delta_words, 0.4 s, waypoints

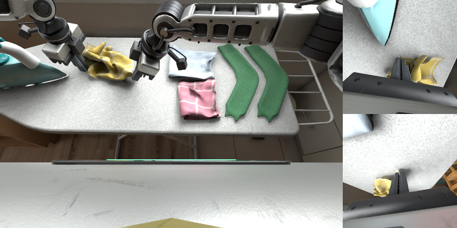R -109 411 315, -50 86 0, 0 0 -100, 2. L -295 432 367, 1 100 1, 25 -1 97, 2. Base. Head 0 66. Camera 1324, 0 91 41, 100 0 0

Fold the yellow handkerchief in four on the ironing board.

R down 1 away 1 tipaway 0 close 1 L right 1 down 4 away 4 tipaway 0 open 1 B500500500
